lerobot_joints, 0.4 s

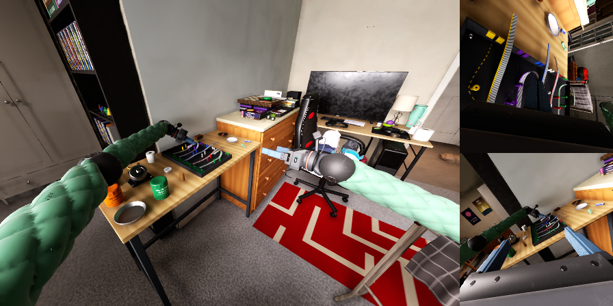R joints 27 71 -23 139 42 -25 -125, 652 -240 1063, 76 64 -7, 60 -74 -29, 110. L joints 84 16 -84 28 -43 75 -31, 1113 116 899, 5 -81 -58, -59 -49 64, 1. Torso joints 554. Camera 153 -14 1339, 87 -10 -48, -12 -99 0
{"right_j1.pos": 26.6, "right_j2.pos": 71.5, "right_j3.pos": -22.6, "right_j4.pos": 139.3, "right_j5.pos": 42.4, "right_j6.pos": -25.2, "right_j7.pos": -124.6, "right_grip.pos": 100, "left_j1.pos": 84.4, "left_j2.pos": 16.0, "left_j3.pos": -83.7, "left_j4.pos": 28.3, "left_j5.pos": -42.7, "left_j6.pos": 75.4, "left_j7.pos": -31.5, "left_grip.pos": 1, "t1.pos": 553.6}

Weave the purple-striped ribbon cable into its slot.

{"right_j1.pos": 26.5, "right_j2.pos": 71.5, "right_j3.pos": -22.6, "right_j4.pos": 139.3, "right_j5.pos": 42.4, "right_j6.pos": -25.2, "right_j7.pos": -124.5, "right_grip.pos": 100, "left_j1.pos": 89.2, "left_j2.pos": 17.9, "left_j3.pos": -92.3, "left_j4.pos": 36.9, "left_j5.pos": -48.9, "left_j6.pos": 70.1, "left_j7.pos": -5.4, "left_grip.pos": 5, "t1.pos": 553.6}
